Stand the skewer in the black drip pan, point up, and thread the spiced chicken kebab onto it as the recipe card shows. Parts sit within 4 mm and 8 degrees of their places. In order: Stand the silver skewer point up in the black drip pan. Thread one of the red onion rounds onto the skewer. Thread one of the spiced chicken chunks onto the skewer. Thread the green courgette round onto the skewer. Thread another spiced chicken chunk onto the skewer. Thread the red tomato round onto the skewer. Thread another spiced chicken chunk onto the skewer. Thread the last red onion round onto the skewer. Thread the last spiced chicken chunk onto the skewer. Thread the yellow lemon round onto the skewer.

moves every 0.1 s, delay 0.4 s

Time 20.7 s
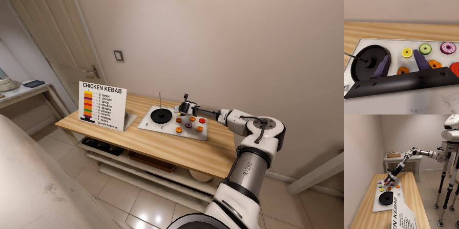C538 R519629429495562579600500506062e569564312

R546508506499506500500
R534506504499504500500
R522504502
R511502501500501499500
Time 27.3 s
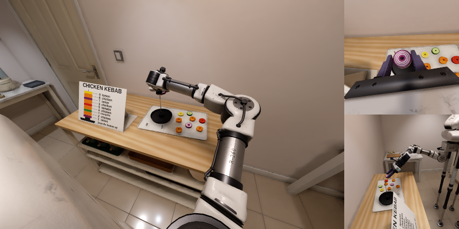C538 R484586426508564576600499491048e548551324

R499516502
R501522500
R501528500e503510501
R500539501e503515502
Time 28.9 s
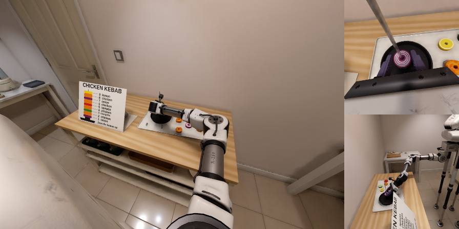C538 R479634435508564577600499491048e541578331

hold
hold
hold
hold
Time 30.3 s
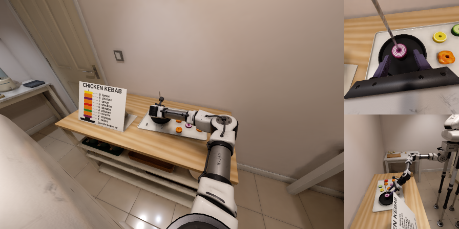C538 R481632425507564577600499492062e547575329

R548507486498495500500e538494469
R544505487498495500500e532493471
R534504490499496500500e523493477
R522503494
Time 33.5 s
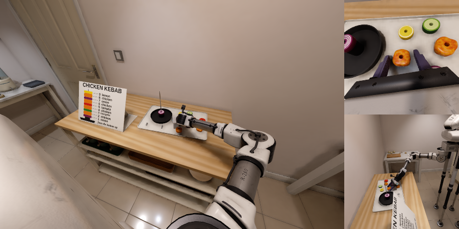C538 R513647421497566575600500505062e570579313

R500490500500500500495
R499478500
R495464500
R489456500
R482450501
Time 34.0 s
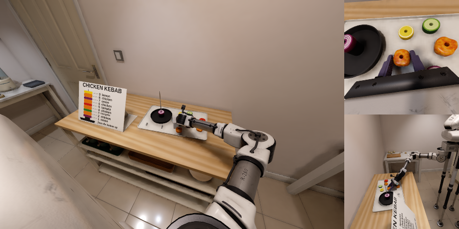C538 R513647421497566575600500505044e570579313

R476448502
R472448502
R472448502
R472448502e481468507
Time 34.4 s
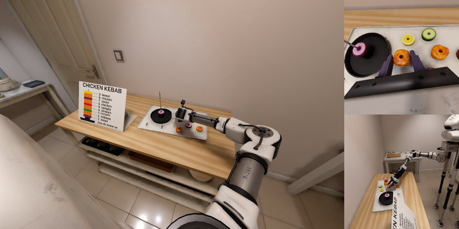C538 R511635422497566575600500504044e570571312

R472448502
R473449502
R476454501e483486507
R482465501e489498507
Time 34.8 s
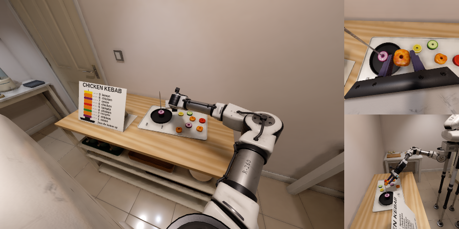C538 R501614422497567575600499504044e565560315

R488478501e493503506
R495489501
R497495500
R499498500
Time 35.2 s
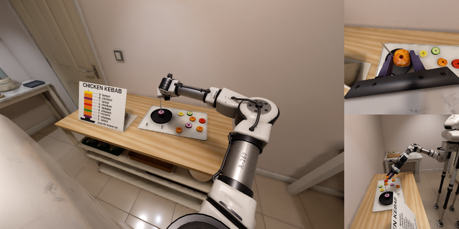C538 R491594423497567574600499504044e557550317

hold
hold
hold
hold
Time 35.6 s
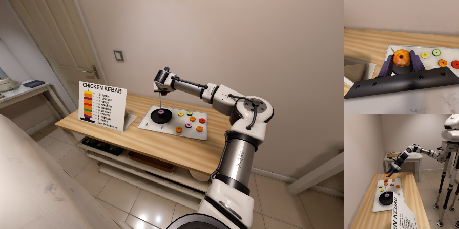C538 R487587424497567574600499504044e555550319

R494498507
R488497516
R483495524
R482495526
R484499522
R489506515
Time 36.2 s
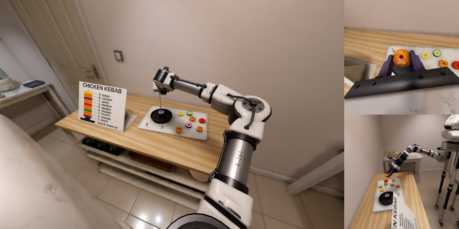C538 R486587425497567574600499505044e554550320

R495512508
R499515503
R500519500e501504501
R500524499
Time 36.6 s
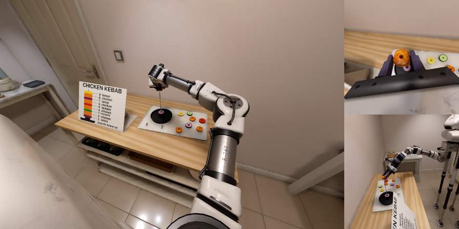C538 R479586435497567574600499504044e544552326

R500534499
R501545498
R501552499
R500554498e502525504
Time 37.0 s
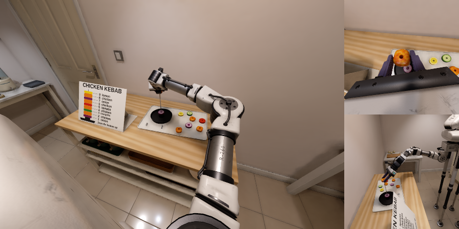C538 R478593436497567575600499504044e543555327

R500553498e500524504
R500550498e500525503
R500541499e500523502
R500531499e498515502
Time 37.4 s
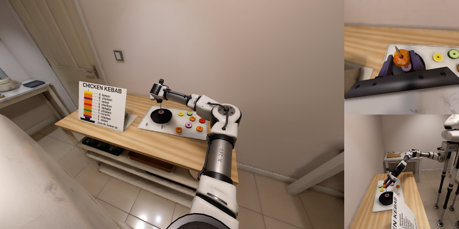C538 R478611435497567575600499504044e544563328

R500519499e499510501
R500514499500500500518e499509501
hold
R500503500
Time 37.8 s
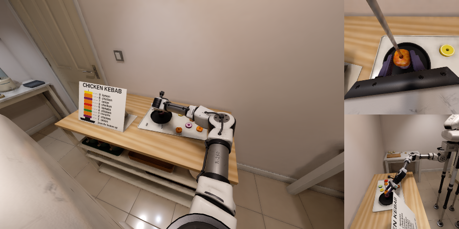C538 R478629434497567575600499505044e544573330

hold
hold
hold
hold
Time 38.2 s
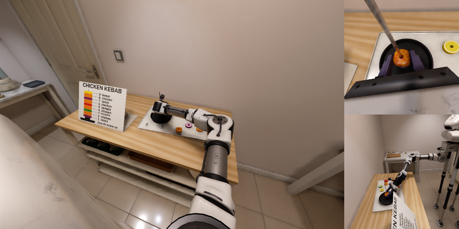C538 R478634434497566575600499505051e544576330

hold
R501494491
R502489482
R506486477
R510488479
R519493486500501500500
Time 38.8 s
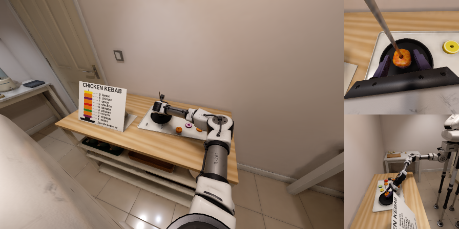C538 R478635434497566575600499505062e544576330

R529498493
R542503499500502500500e525497484
R551506503500502500500e527499482
R556507507501502500500e526500481
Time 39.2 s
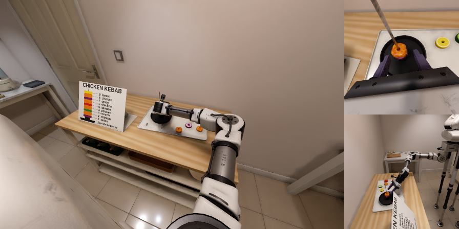C538 R481629426497566575600499504062e551573327

R558507510501502500500
R558507514501502500500
R557507516501502500500
R555508517501502500500
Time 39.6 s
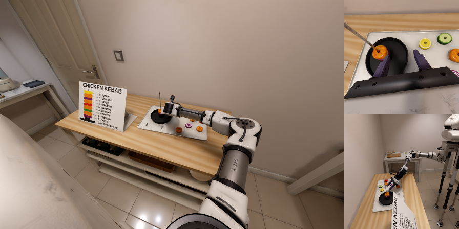C538 R499631425499566575600499502062e560572321

R551507516501502500500
R539505513
R526503509
R513502505
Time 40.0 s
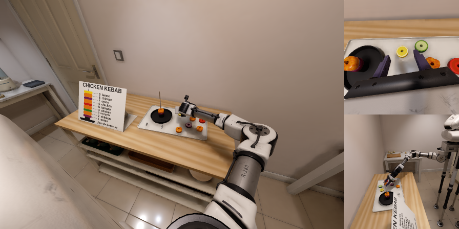C538 R522633431501565576600499499062e569573314

R505501502500501500500
hold
hold
R500500500
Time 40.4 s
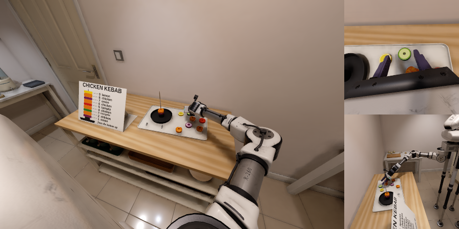C538 R535635435502565576600500498062e571574312

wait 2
R500509505
R500518511
R500524514
R500522514
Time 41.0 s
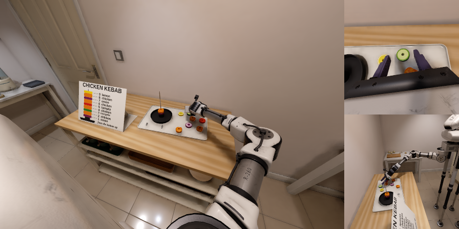C538 R537635436502565576600500497062e571574312

R500518511
R500513509
R501508505
hold
